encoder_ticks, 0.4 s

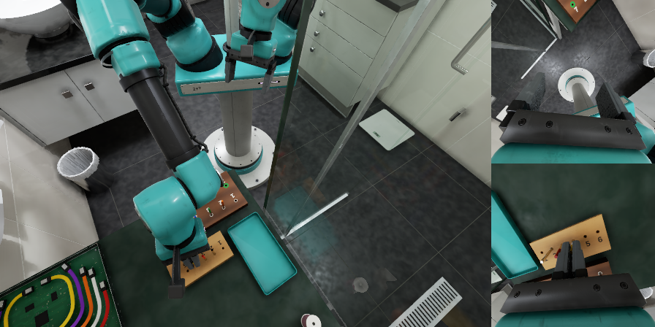R joints -7 54 84 -35 31 -160, 791 -173 63, 31 7 -95, 22 -97 0, 4. L joints -40 18 139 -50 22 54, 420 0 228, 28 -19 -94, -50 -87 3, 86. Camera 890 -66 630, -50 7 -86, 13 99 0
1966,2662,3000,1647,2398,226,4,1595,2256,3635,1478,2299,2661,86

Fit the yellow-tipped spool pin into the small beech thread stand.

1966,2664,3001,1640,2396,232,0,1595,2256,3635,1479,2300,2661,86
